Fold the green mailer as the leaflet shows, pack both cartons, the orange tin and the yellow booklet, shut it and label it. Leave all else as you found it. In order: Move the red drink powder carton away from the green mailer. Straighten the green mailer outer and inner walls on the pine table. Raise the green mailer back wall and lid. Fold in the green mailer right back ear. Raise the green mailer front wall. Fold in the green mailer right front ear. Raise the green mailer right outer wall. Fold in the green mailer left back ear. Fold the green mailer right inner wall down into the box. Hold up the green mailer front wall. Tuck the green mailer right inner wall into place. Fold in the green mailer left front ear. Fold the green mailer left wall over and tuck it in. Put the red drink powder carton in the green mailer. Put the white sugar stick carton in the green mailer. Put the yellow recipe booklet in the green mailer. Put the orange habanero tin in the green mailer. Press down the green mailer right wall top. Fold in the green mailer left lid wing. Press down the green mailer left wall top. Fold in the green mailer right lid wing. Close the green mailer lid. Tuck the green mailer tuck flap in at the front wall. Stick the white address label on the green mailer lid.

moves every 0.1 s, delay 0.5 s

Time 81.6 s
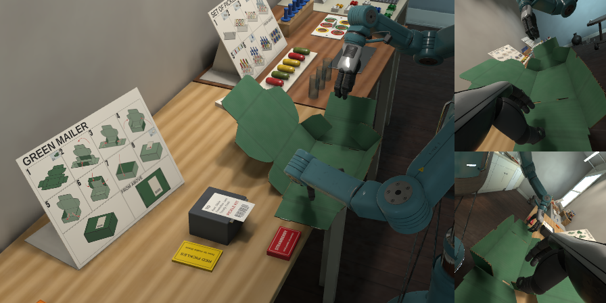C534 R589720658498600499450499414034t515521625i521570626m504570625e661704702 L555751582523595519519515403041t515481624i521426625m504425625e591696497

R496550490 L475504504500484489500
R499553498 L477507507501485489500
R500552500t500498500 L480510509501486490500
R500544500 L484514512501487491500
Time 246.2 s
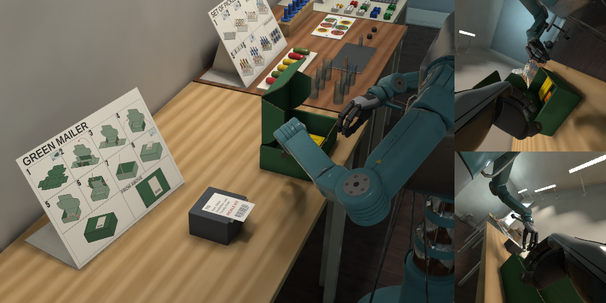C534 R588740635447575459441434455015t515532625i521562626m504562625e692720697 L542734605479589540462530413021t515471625i521435626m504435626e571695502

R493512489501501499500 L458483528501503493500
R493511490 L463484532501502493500
R492510492 L481487539501502495500
R492508494 L501491546500501498500e491491539
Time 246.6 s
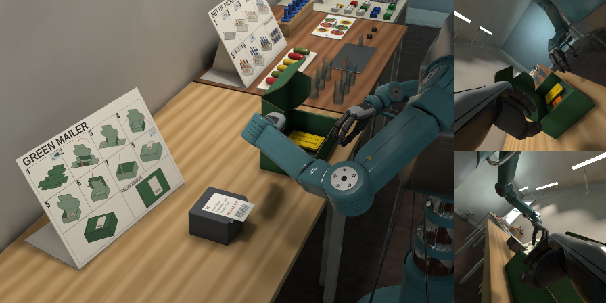C534 R585745631448575460440434455015t515532625i521562626m504562625e689724691 L531727607503591542467541415021t515471625i521435626m504435626e565696510

R493505497 L515495548500501500500e496496529
R493502501500501500500 L521497546
R493501503 L524498538500500500500
R493500503 L525498527500500500500
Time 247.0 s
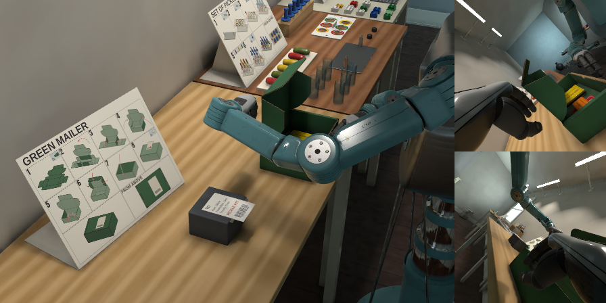C534 R581750627448576462439435455015t515532625i521562626m504562625e686727686 L516720619516588544468547418021t515471625i521435626m504435626e554694534

R496500502 L525499513500499500500
L523499502500497500500
L522501498500496500500
L523503498500495500500
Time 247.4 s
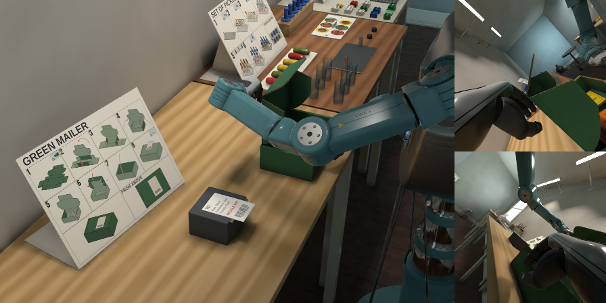C534 R578752626448576462438435455015t515532625i521562626m504562625e683728684 L522717639518588544466547418021t515471625i521435626m504435626e552692549

L523504499501495500500
L523505499501495500500e505505481
L521508498500494500500
L518512496500494500500
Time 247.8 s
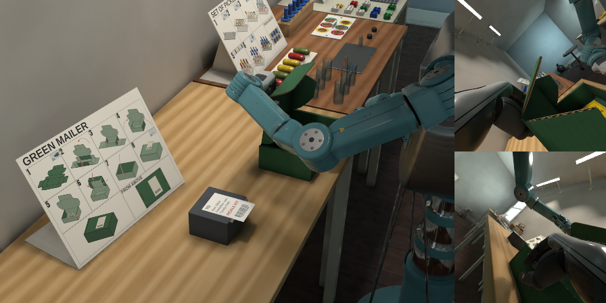C534 R577752626448576462438435455015t515532625i521562626m504562625e681728685 L532717644516589543469546417021t515471625i521435626m504435626e553695548

Rm499501501 L513517497500495499500t503500500
L507520499500495499500t504500500
L499522501500496500500t505501500
L493523503500497500500
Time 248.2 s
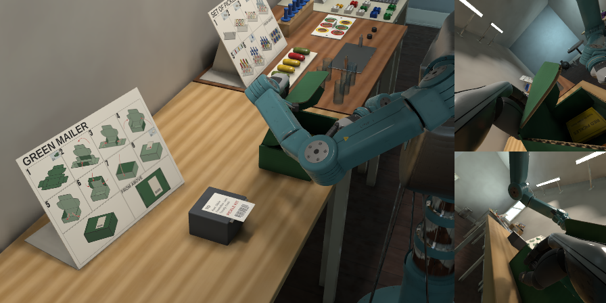C534 R577752626448576462438435455015t515532625i521562626m504562625e681728685 L542718643513588545475547415021t513471624i521435626m504435626e556698539

Rm500501500 L489522505500497500500t504504501
L488520505t503506502
L492514503t503507502
Lt502508502
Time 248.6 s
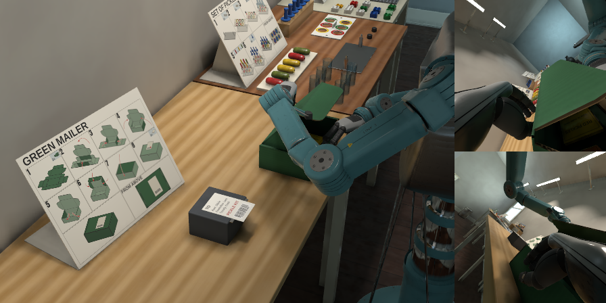C534 R577752626448576462438435455016t515531625i521562626m504562626e682728685 L546725643509588546482547414018t513468624i521435626m504435626e558701534

L499504500t502509502
Lt502510502
R502499499500499499500m500501500 Lt501511502
R517492491500494499500 Lt501511502
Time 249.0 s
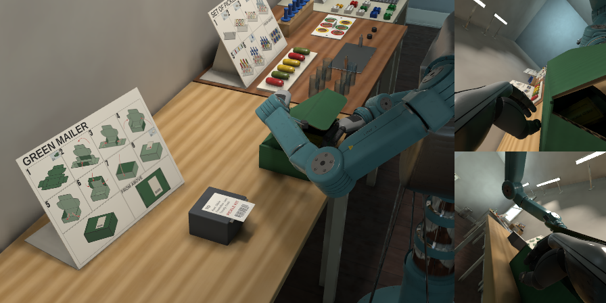C534 R577752626448576462438435455016t515531625i521562626m504562626e681728685 L542732645508588547485547413016t516466623i521435626m504435626e560704536

R532482482500490500500 Lt501512502
R530467484500490500500m500499500
R518454490500491500500e503499502 Lt500512502
R508447495500493500500 Lt501511502
R502448498500495500500 Lt500504501
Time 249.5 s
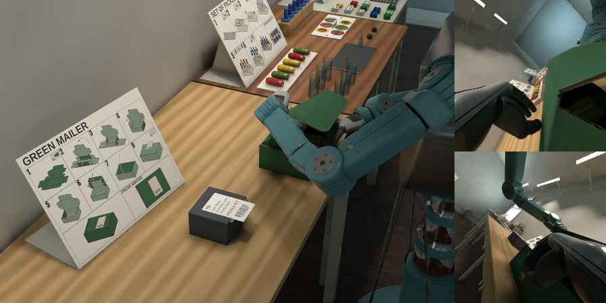C534 R577752626448576462438436455016t515531625i521562626m504563626e682728685 L542732645508588547484547413017t516467623i521435626m504435626e560705537

R492463502 Lt500497500
R481481504499500500500 Lt500495500
R475490504499501500500 Lt500494499
R475491504500501500500 Lt499495499
